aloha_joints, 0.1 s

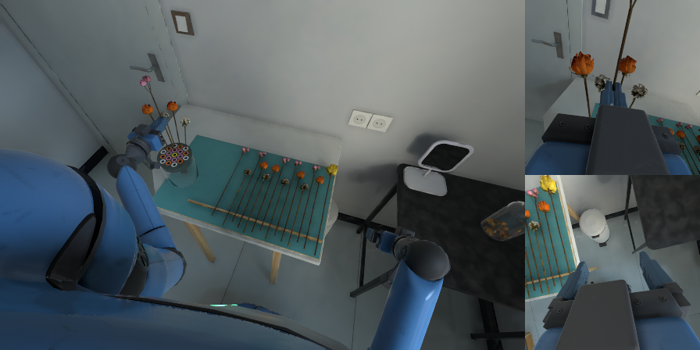R joints 1 -9 134 0 -93 -1, 459 -220 179, 53 0 -85, 0 -100 0, 94. L joints 54 12 97 68 -52 -59, 550 588 287, 99 13 -8, 13 -99 4, 4. Torso joints 737. Base. Head 22 54. Camera 98 28 833, 54 22 -81, 37 -93 0
[0.942, 0.212, 1.697, 1.178, -0.901, -1.023, 0.04, 0.013, -0.161, 2.340, 0.003, -1.618, -0.009, 1.00, 0.737, 0.000, 0.000, 0.000, 0.383, 0.943]

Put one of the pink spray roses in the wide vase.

[0.945, 0.184, 1.616, 1.262, -0.866, -1.154, 0.00, 0.013, -0.161, 2.340, 0.003, -1.617, -0.009, 1.00, 0.737, 0.000, 0.000, 0.000, 0.383, 0.943]
